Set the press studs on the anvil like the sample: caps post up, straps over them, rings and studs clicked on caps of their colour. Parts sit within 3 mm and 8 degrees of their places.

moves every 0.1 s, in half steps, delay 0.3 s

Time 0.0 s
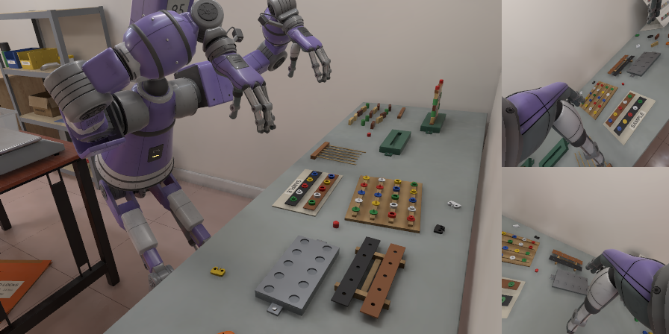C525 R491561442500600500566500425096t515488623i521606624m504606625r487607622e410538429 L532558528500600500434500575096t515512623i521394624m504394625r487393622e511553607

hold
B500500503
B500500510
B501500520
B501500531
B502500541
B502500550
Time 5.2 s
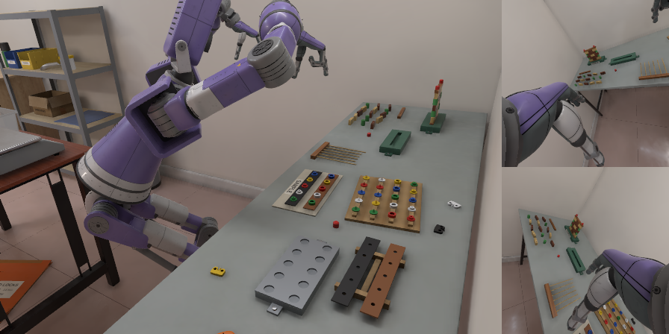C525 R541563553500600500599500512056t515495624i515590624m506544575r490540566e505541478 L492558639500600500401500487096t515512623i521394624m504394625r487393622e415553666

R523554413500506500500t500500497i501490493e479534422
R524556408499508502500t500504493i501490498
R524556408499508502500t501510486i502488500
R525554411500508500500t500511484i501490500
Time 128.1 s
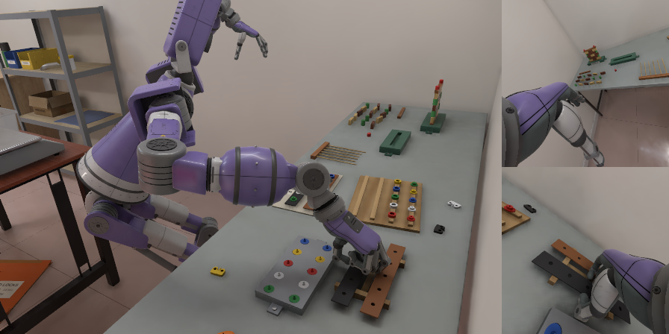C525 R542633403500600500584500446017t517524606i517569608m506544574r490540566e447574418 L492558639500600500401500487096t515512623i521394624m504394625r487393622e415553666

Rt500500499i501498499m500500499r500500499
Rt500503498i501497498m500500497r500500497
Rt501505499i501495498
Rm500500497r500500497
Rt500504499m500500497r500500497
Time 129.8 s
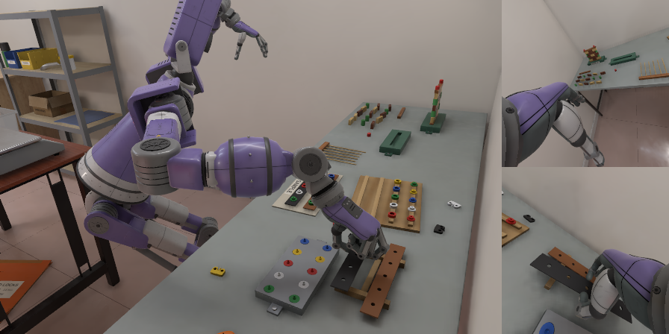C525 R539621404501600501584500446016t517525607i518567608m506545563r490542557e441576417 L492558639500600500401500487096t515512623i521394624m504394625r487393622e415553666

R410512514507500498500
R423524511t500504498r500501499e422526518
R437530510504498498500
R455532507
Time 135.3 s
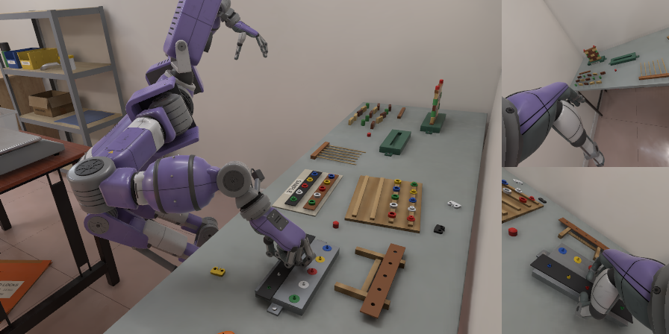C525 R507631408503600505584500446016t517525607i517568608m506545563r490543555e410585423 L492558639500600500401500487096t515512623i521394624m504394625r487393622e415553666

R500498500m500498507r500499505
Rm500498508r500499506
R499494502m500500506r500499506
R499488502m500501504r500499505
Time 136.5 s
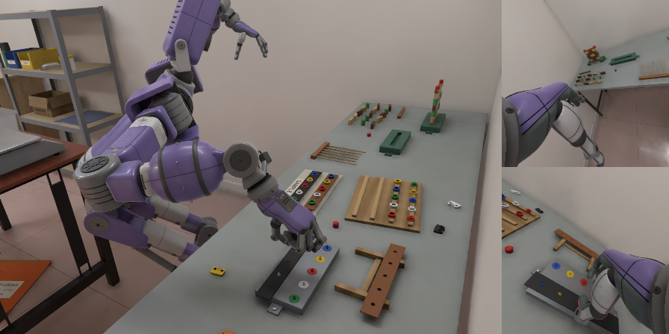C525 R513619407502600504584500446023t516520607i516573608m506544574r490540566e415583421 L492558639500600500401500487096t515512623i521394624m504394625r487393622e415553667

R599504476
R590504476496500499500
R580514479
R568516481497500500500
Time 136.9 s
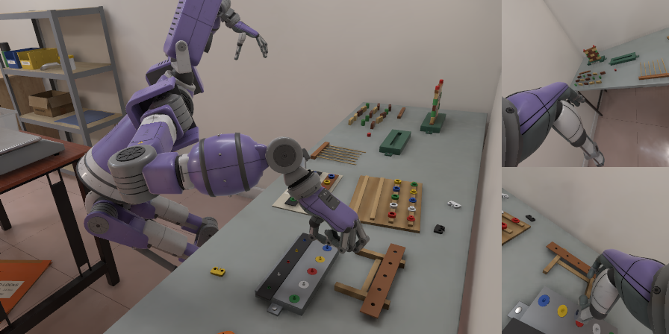C525 R535618401500600502584501446023t516520607i516573608m506544574r490540566e439576417 L492558639500600500401500487096t515512623i521394624m504394625r487393622e415553666

R555520484
R542520488
R529518490
R521512494
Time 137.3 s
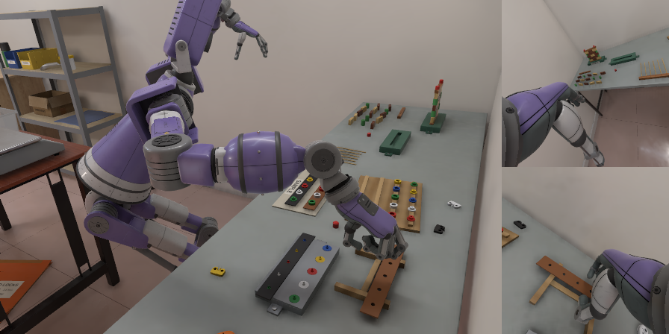C525 R549621397499600501584501446023t516520607i516573608m506544574r490540566e454572419 L492558639500600500401500487096t515512623i521394624m504394625r487393622e415553666

R511508496
hold
hold
hold
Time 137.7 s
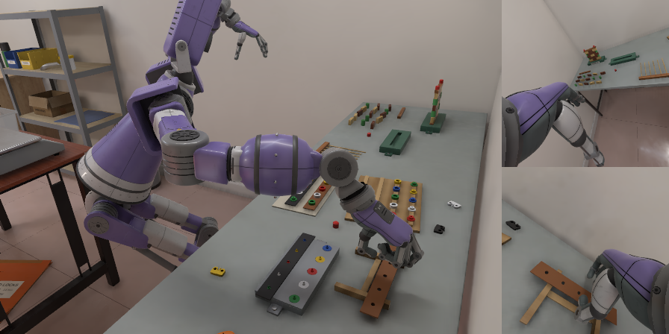C525 R554624396500600501584501446023t516520607i516573608m506544574r490540566e459571421 L492558639500600500401500487096t515512623i521394624m504394625r487393622e415553666

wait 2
R500508500
R498516499
R498524499
R497528500500502500500
R497526500
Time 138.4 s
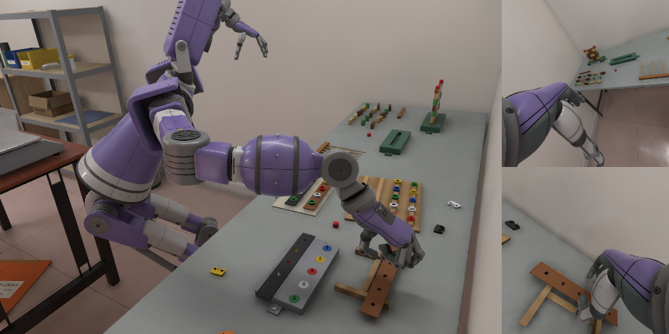C525 R554625396500600500584500446023t516520607i516573608m506544574r490540566e459572421 L492558639500600500401500487096t515512623i521394624m504394625r487393622e415553666

R500524500
R501520498
R502516501
R500510500
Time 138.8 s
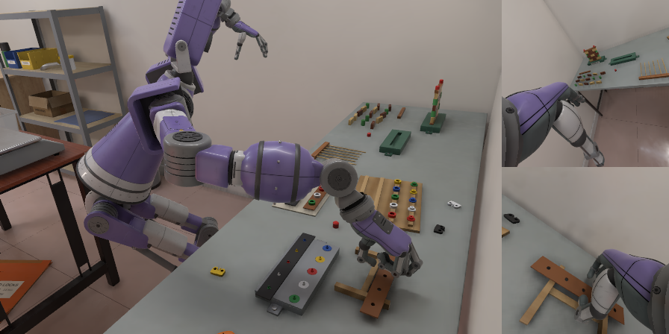C525 R554630396500600500584500446023t516520607i516573608m506544574r490540566e459572421 L492558639500600500401500487096t515512623i521394624m504394625r487393622e415553666

hold
R500502500
hold
Rt501505500i501494500
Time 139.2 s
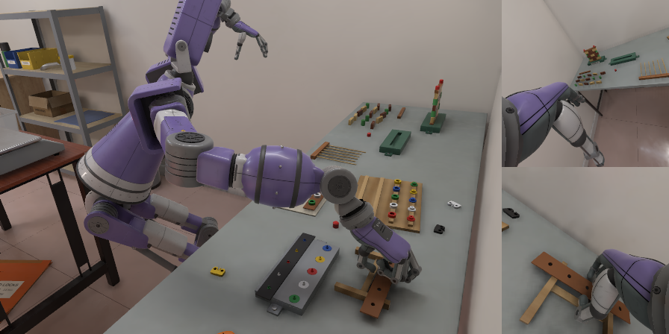C525 R554633396500600500584500446023t516520607i516573608m506544574r490540566e460573421 L492558639500600500401500487096t515512623i521394624m504394625r487393622e415553666

hold
hold
Rt500503500i500495500
Rt500498499i500498499
Rt500500499i501496498m500500499r500500499
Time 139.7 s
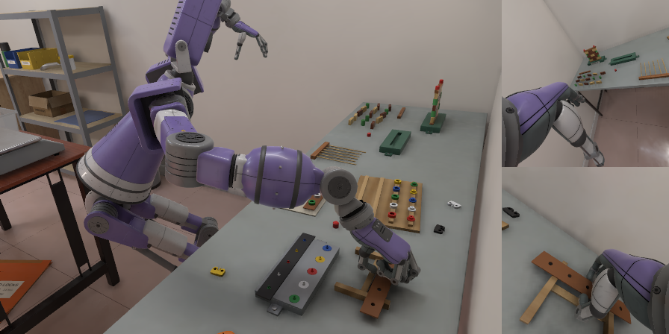C525 R554633396500600500584500446017t517524607i517569608m506544574r490540566e460573421 L492558639500600500401500487096t515512623i521394624m504394625r487393622e415553666

Rt500502498m500500497r500500497
Rt500504499i500496499
Rt500505499i500495499m500500497r500500497
Rm500500497r500500497
Rm500500497
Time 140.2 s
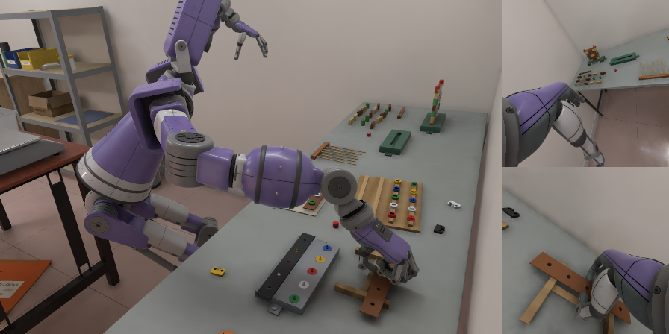C525 R554633396500600500584500446016t517524606i518567607m506544572r490540564e460573421 L492558639500600500401500487096t515512623i521394624m504394625r487393622e415553666

Rm500500497r500500497
hold
R500496500m500500497r500501497
R500488500
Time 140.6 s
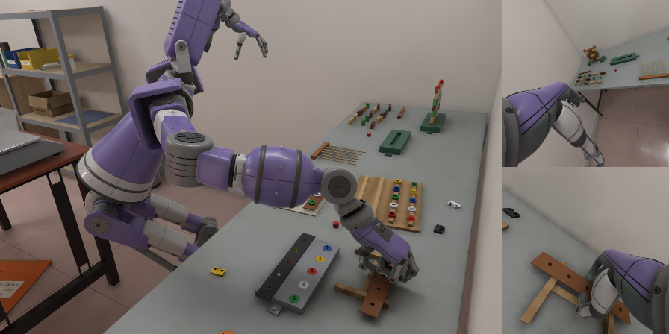C525 R554633396500600500584500446016t517525607i517567608m506544568r490540560e460573421 L492558639500600500401500487096t515512623i521394624m504394625r487393622e415553666

R500472500m500500497r500501498
R497456500
R485442503t500504498m500501498r500501499
R465432505501498498500
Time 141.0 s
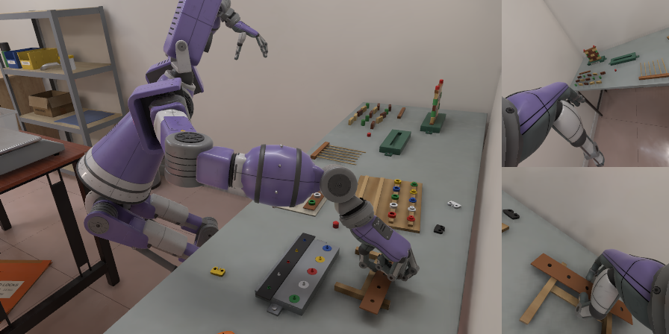C525 R554631396500600500584500446016t517525607i517567608m506544566r490541558e460573421 L492558639500600500401500487096t515512623i521394624m504394625r487393622e415553666

R438444508503498497500
R412466512504498498500e407520487
R399492515e400532492
R402506514503498500500e402534496
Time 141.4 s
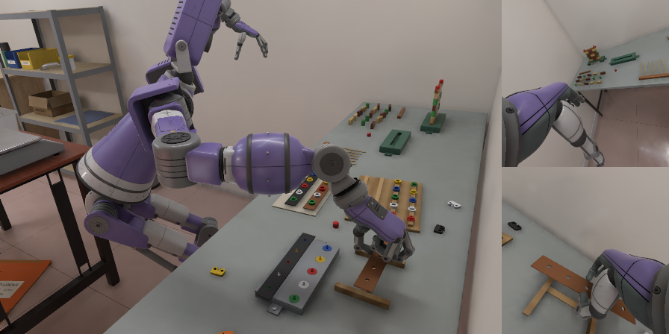C525 R547618397501600501584499446016t517525607i517567609m506545563r490542557e451572419 L492558639500600500401500487096t515512623i521394624m504394625r487393622e415553666

R418518514504498498500e417532503
R429528511e430526506
R445532509e444518508
R461534506
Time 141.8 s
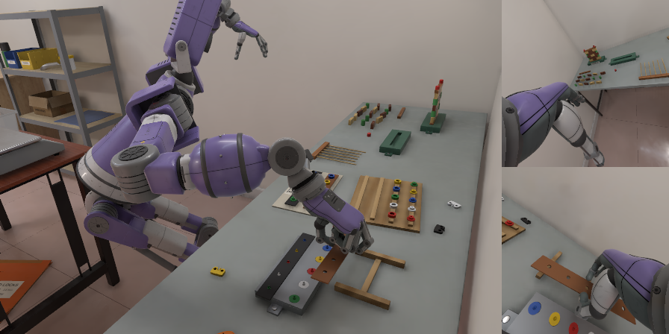C525 R528618400503600503585499447016t517525607i517567609m506545563r490542556e431579418 L492558639500600500401500487096t515512623i521394624m504394625r487393622e415553666

R476528504503500500500
R486520501
R493512502502500501500
hold
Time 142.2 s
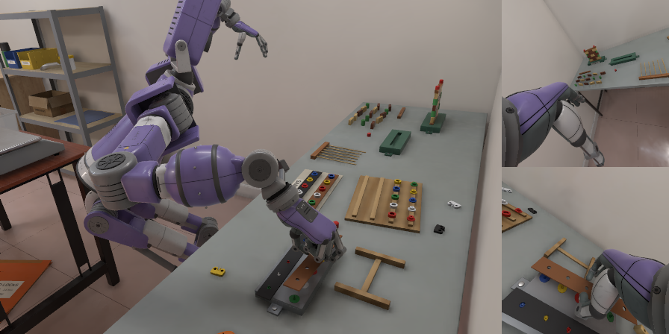C525 R520624401503600503585499447016t517525607i517567609m506545563r490542556e423581419 L492558639500600500401500487096t515512623i521394624m504394625r487393622e415553666

R500502500
hold
hold
hold
R500504500505500497500
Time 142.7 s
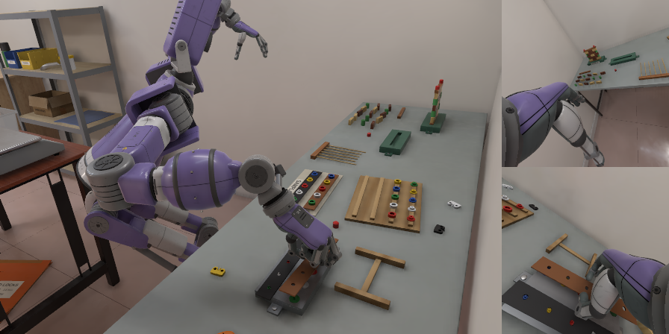C525 R518626401502600504585500447016t517525607i517567609m506545563r490542556e421582419 L492558639500600500401500487096t515512623i521394624m504394625r487393622e415553666

R498508499508498494500
R498512499512498492500
R500514497512498492500
R501514498509498495500
R500512500
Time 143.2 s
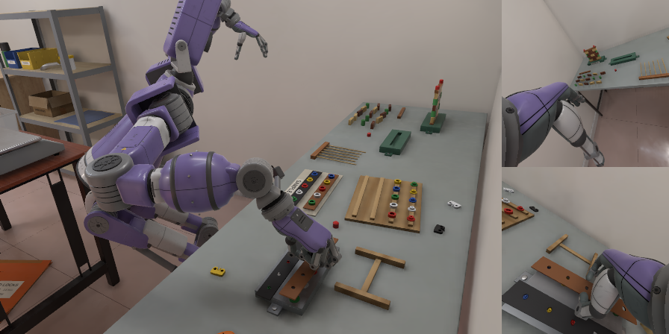C525 R518627401506599509585500448016t517525607i517567609m506545563r490542556e420582419 L492558639500600500401500487096t515512623i521394624m504394625r487393622e415553666

R500510500
R500510500
R500508500
R500506500
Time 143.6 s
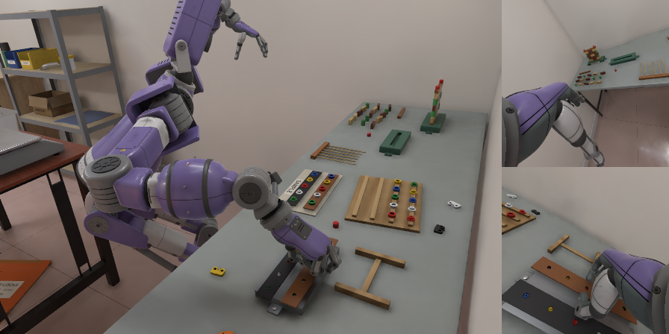C525 R519630401508599514586500449016t517525607i517567609m506545563r490542556e420583420 L492558639500600500401500487096t515512623i521394624m504394625r487393622e415553666

hold
hold
hold
hold
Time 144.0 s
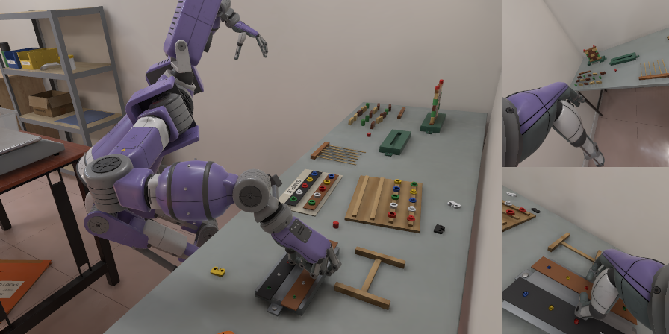C525 R519631401508599514586500449016t517525607i517567609m506545563r490542556e420583420 L492558639500600500401500487096t515512623i521394624m504394625r487393622e415553666

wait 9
Rt500503499i501495498r500501499
Rt500501499i500498499r500500499
Rt500499500i500501500r500499500
Rt500498500i500502500r500499501
Rt500497500i500503500r500500501
Rt500498500i500503500m500499504r500499503
Rt500500499i500502499m500500506r500499505
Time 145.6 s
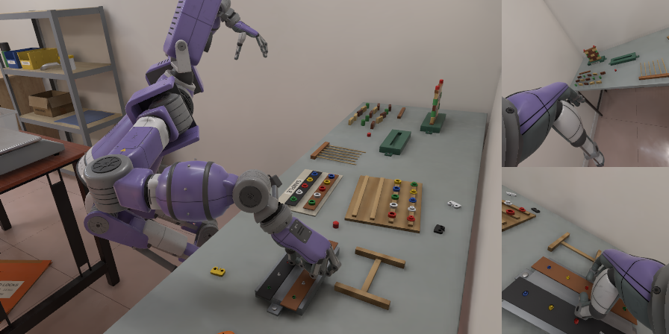C525 R519631401508599514586500449017t517524607i517567608m506545563r490542556e420583420 L492558639500600500401500487096t515512623i521394624m504394625r487393622e415553666

Rm500500506r500499505
Rm500500506r500499506
Rm500499505r500499505
R500498500m500499504
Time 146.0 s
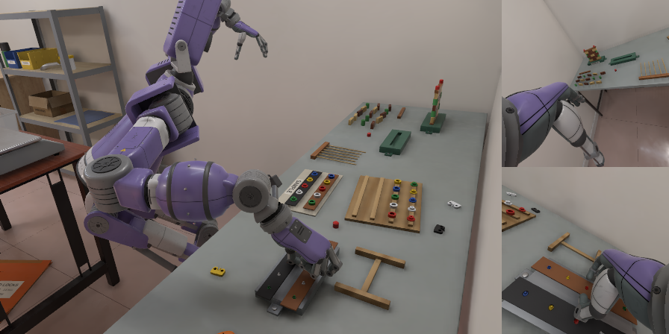C525 R519631401508599514586500449020t517522607i517571608m506544568r490541560e420583420 L492558639500600500401500487096t515512623i521394624m504394625r487393622e415553666

R500490500
R500480503498498499500t500503500i500497500
R511468512497496500500t500501500i500499500
R522462524t500503499i500497499m500500498r500500499e519496495
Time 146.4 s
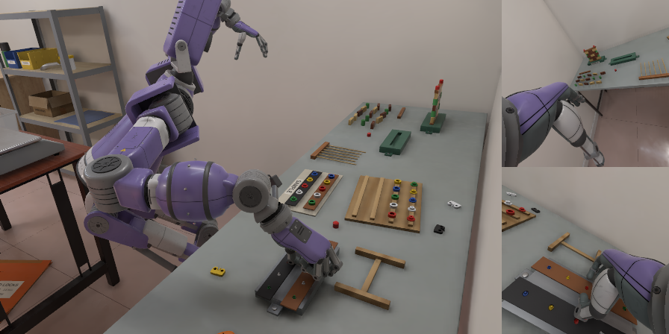C525 R519631401508599514586500449019t517523606i517571608m506543574r490540566e420583420 L492558639500600500401500487096t515512623i521394624m504394625r487393622e415553666

R544466544499494502500t500503500i500497500m500500501r500500501e538494492
R560478563497492500500t500501500i500498500m500501500r500501500
R569490573496488502500t500500501m500500501r500500501
R572498579496488502500t500499500i500499500
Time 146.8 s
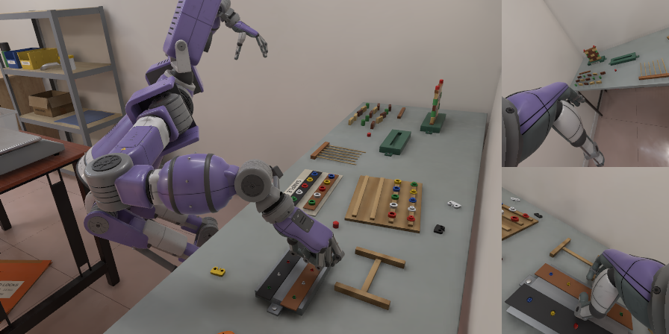C525 R521624404508599512587500450016t517525606i517568607m506543573r490540565e423582419 L492558639500600500401500487096t515512623i521394624m504394625r487393622e415553666

R575500581496488502500t500502499i501497499m500500499r500500498
R575500581496486502500t500501500i500499500m500500501r499500500
R577500583494486501500t500503499i500498499m500500499r500500499
R574500580494486501500t500501501i499501501m500500501r500500501
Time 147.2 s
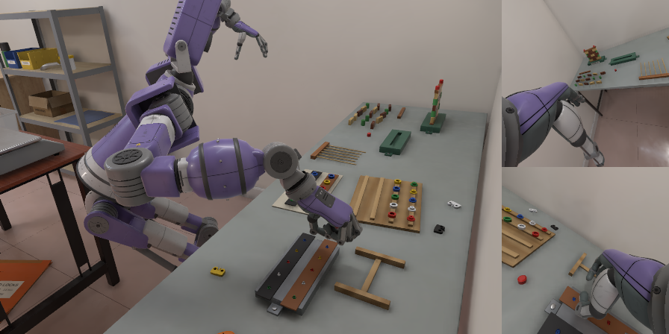C525 R536622419506599510591499458014t517526606i517567607m506543574r490540566e438577417 L492558639500600500401500487096t515512623i521394624m504394625r487393622e415553666

R577500583496486502500
R575498578496486502500i500501501
R575500581494486501500e591476532
R575500581494486501500e589476538
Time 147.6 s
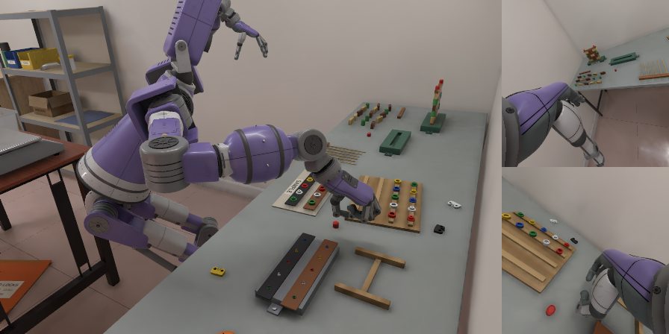C525 R551623436503600507594499467011t517528606i517566607m506543574r490540566e456572420 L492558639500600500401500487096t515512623i521394624m504394625r487393622e415553666

R575500581494486501500e589476546
R574500580496486502500e586482553
R571498577497488500500e579484555
R563502568497490500500
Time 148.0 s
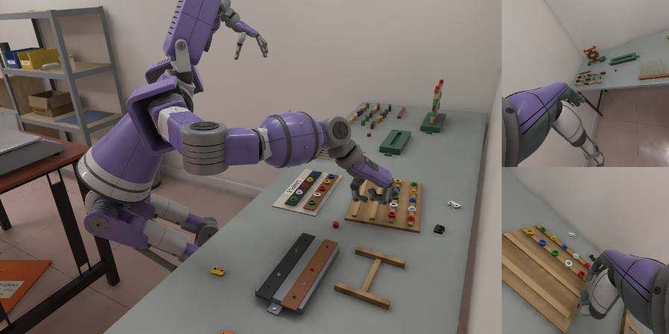C525 R566623452501600504597500476012t517528607i518566608m506543574r490540566e475567428 L492558639500600500401500487096t515512623i521394624m504394625r487393622e415553666

R558506562497492500500
R549508554497494500500
R538510542498496499500
R530510533498496499500
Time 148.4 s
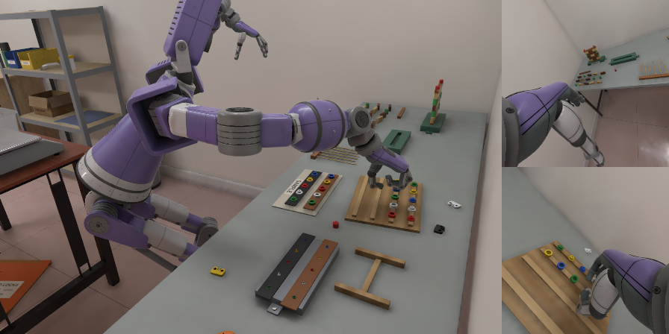C525 R579623466500600502599500484012t517528607i518566608m506543574r490540566e487565437 L492558639500600500401500487096t515512623i521394624m504394625r487393622e415553666

R522510521
R514506514
hold
hold
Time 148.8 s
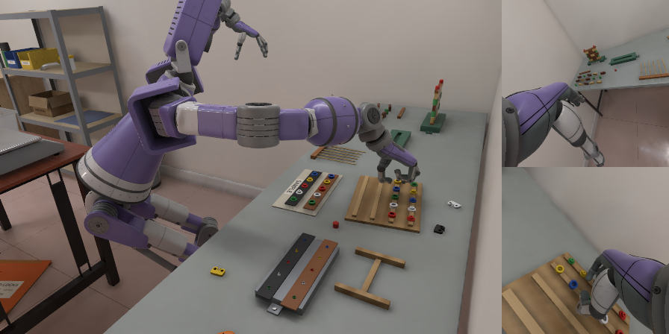C525 R588625476500600500599500488012t517528607i518566608m506544574r490540566e497566447 L492558639500600500401500487096t515512623i521394624m504394625r487393622e415553666

R500500500
hold
hold
R502508504
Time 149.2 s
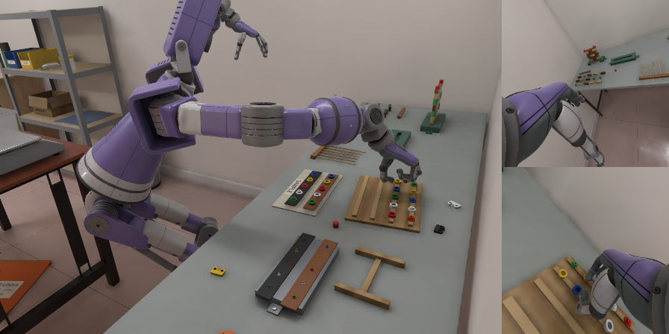C525 R589625477500600500599500488012t517528607i518566608m506544574r490540566e498566447 L492558639500600500401500487096t515512623i521394624m504394625r487393622e415553666

R501516508
R501524508
R499526504
R499524502
R500518500
R502510501e500498503
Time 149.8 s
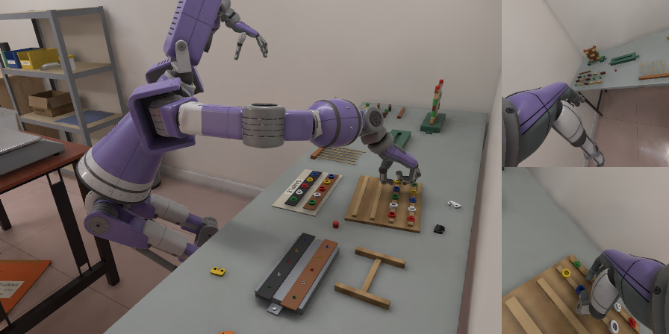C525 R589629479500600500599500488012t517528607i518566608m506544574r490540566e498568448 L492558639500600500401500487096t515512623i521394624m504394625r487393622e415553666

R500506500e503498503
R500502500e502498501
hold
hold
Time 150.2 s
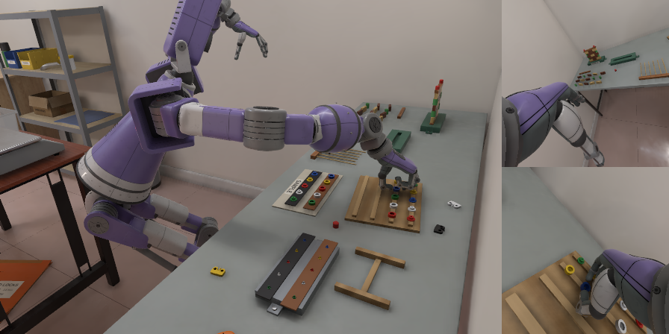C525 R589632479500600500599500488012t517528607i518566608m506544574r490540566e499569449 L492558639500600500401500487096t515512623i521394624m504394625r487393622e415553666

Rt500505500i500495500
hold
Ri500495500
Ri500496500
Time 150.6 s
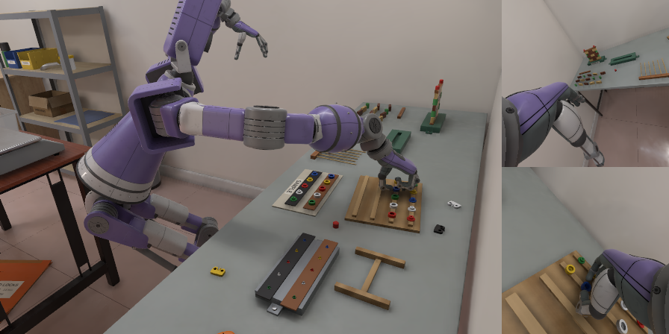C525 R589632479500600500599500488012t517528607i518566608m506543574r490540566e499568449 L492558639500600500401500487096t515512623i521394624m504394625r487393622e415553666

Rt500499499i500498499m500500499r500500499
Ri501497498m500500497r500500497
Rt501502498i501496498
Rm500500497r500500497
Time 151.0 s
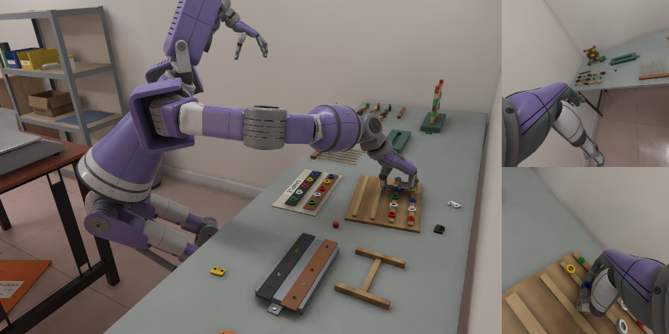C525 R589632479500600500599500488006t517532607i518562609m506543574r490540566e499568449 L492558639500600500401500487096t515512623i521394624m504394625r487393622e415553666

Rm500500497r500500497
Rm500500497
Rm500500497r500501498
R500496500
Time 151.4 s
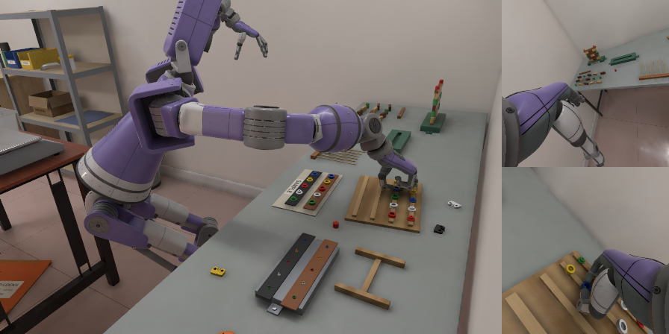C525 R589632479500600500599500488005t518532606i518561608m506544571r490540562e499568449 L492558639500600500401500487096t515512623i521394624m504394625r487393622e415553666

R500486500
R494470495
R484456484
R467456467
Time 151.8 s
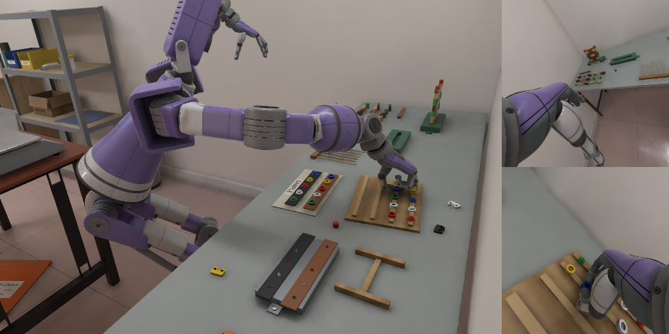C525 R589632479500600500599500488005t518532606i518561608m506544567r490541560e499568449 L492558639500600500401500487096t515512623i521394624m504394625r487393622e415553666

R447468445
R430484428e428492430
R420494421
R419500419
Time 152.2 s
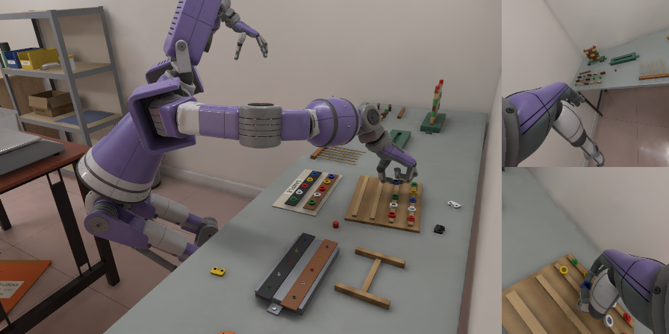C525 R585624474500600500599500488005t518532606i518561608m506544567r490541560e492565441 L492558639500600500401500487096t515512623i521394624m504394625r487393622e415553666

R419504419
R420502421
R420500421
R420500418
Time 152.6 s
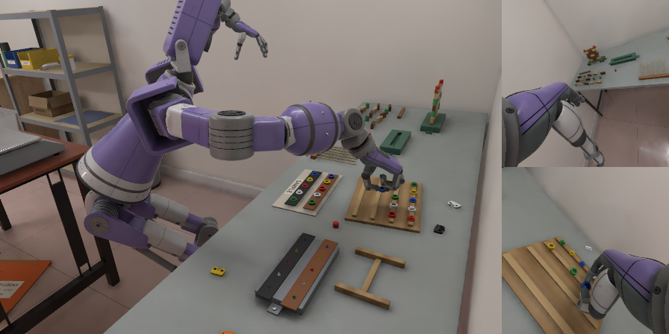C525 R569623458500600500599500488005t518532606i518561608m506544567r490541560e474567427 L492558639500600500401500487096t515512623i521394624m504394625r487393622e415553667

R419502416
R419504419t499501500
R425504427e411528488
R431504432e423530493
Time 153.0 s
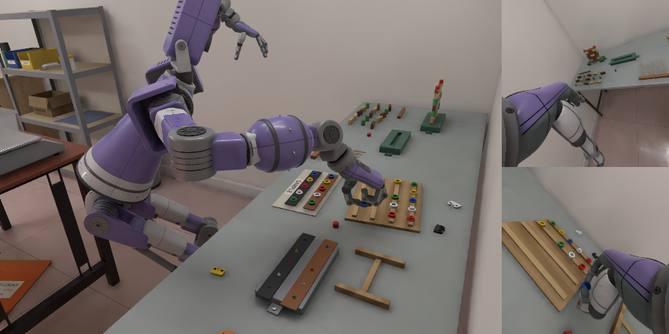C525 R552623442500600500599500488005t518532606i518561608m506544567r490541560e454572419 L492558639500600500401500487096t515512623i521394624m504394625r487393622e415553667

R441506440e434528497
R453510450
R462512461
R472510471
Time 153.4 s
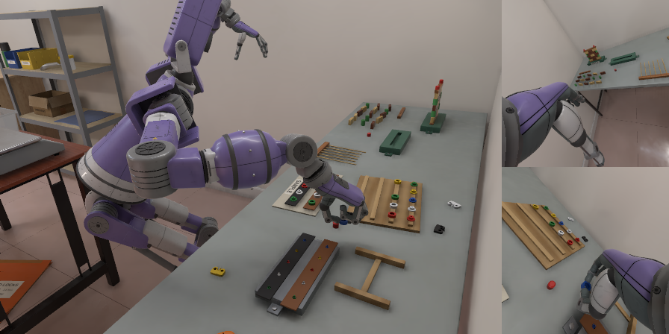C525 R538624427500600500599500488005t518532607i518561608m506544567r490541560e438578417 L492558639500600500401500487096t515512623i521394624m504394625r487393622e415553666

R481508479
R489506488
hold
hold
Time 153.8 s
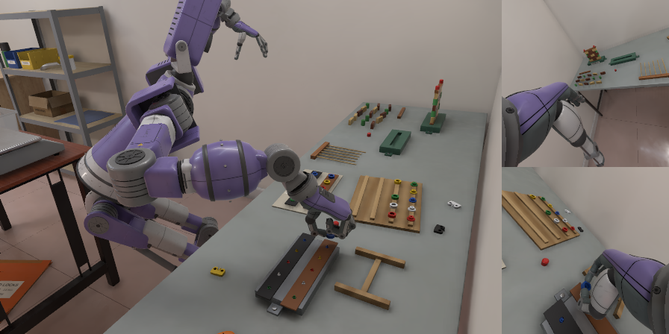C525 R530626419500600500599500488005t518532607i518561608m506544567r490541560e431579418 L492558639500600500401500487096t515512623i521394624m504394625r487393622e415553666

hold
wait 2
R500506500
R500512500
R500516500
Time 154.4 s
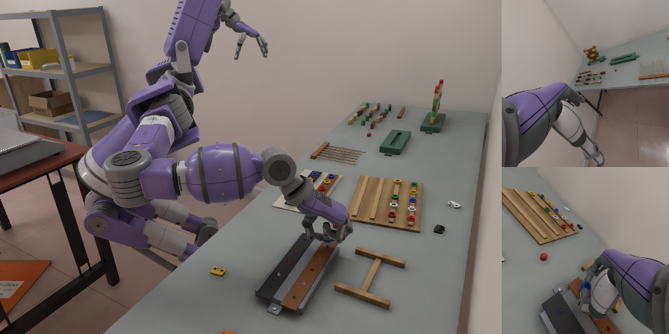C525 R529626418500600500599500488005t518532607i518561608m506544567r490541560e431580418 L492558639500600500401500487096t515512623i521394624m504394625r487393622e415553666

R500516500
R500512500
R500508500
R500504500
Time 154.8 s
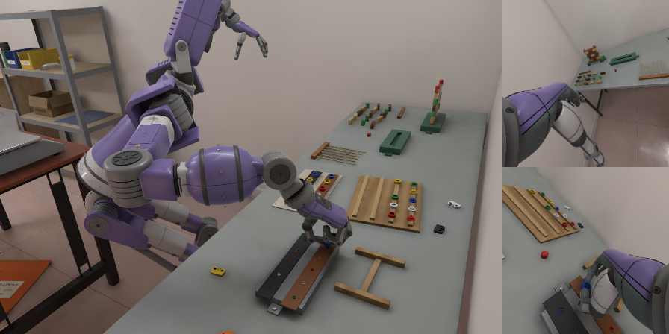C525 R529629418500600500599500488005t518532607i518561608m506544567r490541560e431579418 L492558639500600500401500487096t515512623i521394624m504394625r487393622e415553666

hold
hold
hold
hold
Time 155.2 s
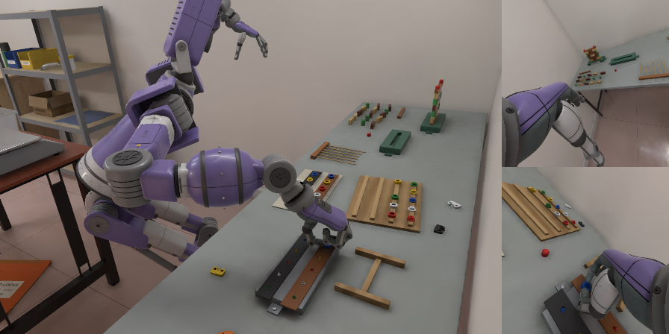C525 R529630418500600500599500488005t518532607i518561608m506544567r490541560e431579418 L492558639500600500401500487096t515512623i521394624m504394625r487393622e415553666

Ri500498499
Rt501500500i500499500
Rt500499500i500501500
Rt500498500i500502500
Rt500497500i500503499
Ri500502500
Rt500499500i500502500m500500502r500500502
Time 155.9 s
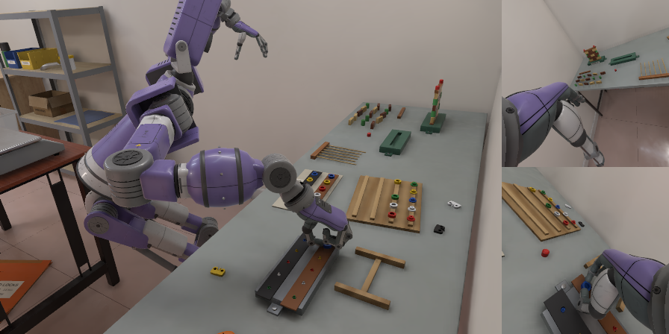C525 R529630418500600500599500488006t518531607i518561609m506544567r490541560e431579418 L492558639500600500401500487096t515512623i521394624m504394625r487393622e415553666

Rm500500504r500499504
Rm500500505r500499504
Rm500500504r500499503
R500494500m500500503r500500502
